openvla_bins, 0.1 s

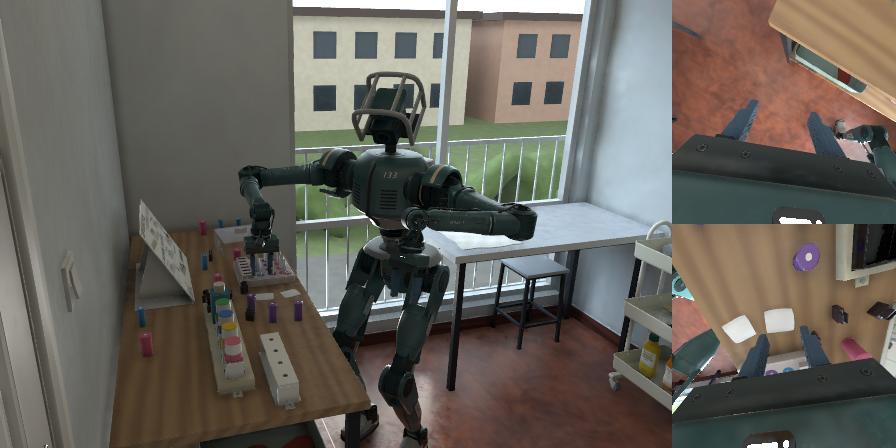R -251 159 1867, -3 95 32, -95 7 -29, 44. L 182 193 1486, -12 99 10, -55 -15 82, 70. Base. Camera 853, 1 -95 -32

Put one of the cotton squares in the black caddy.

130 133 134 127 134 129 101 128 128 128 128 128 128 162 128 128 128
